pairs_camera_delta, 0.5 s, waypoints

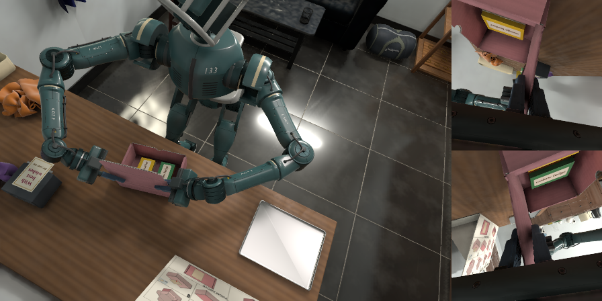R -340 84 866, 80 40 45, 23 -89 39, 17. L -217 114 865, -88 -2 48, -24 88 -41, 8. Base. Camera 974, 11 -48 -87

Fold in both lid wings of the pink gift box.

R: position x=-31 y=-10 z=+1 rotation rx=+0.0 ry=+0.1 rz=+0.2 grip=+16 | L: position x=+0 y=+0 z=+0 rotation rx=-0.1 ry=-0.1 rz=-0.1 grip=-8 | base forward=+0 left=+0 turn_left=+0.0
